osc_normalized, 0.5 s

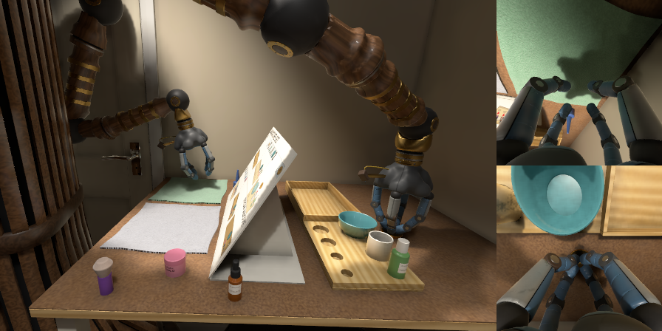R 854 -352 30, 0 1 -100, 89 47 0, 7, tips 0 -11 179, 14 1 179, 0 16 179, -13 -1 178. L 393 140 66, 28 -1 -96, -64 74 -19, 52, tips 0 36 179, 36 0 179, 0 -36 179, -35 0 179. Base. Camera 276 -780 349, 31 91 -27, 95 -31 4

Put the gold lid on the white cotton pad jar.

[-0.066, -0.031, 0.344, 0.000, 0.000, 0.000, 1.00, 0.000, 0.000, 0.000, 0.000, 0.000, 0.000, 0.000, 0.000, 0.000, 0.000, 0.000, 0.000, 0.002, 0.000, -0.001, 0.000, 0.000, 0.000, 0.47, 0.000, 0.000, 0.000, 0.000, 0.000, 0.000, 0.000, 0.000, 0.000, 0.000, 0.000, 0.000, 0.000, 0.000, 0.000]
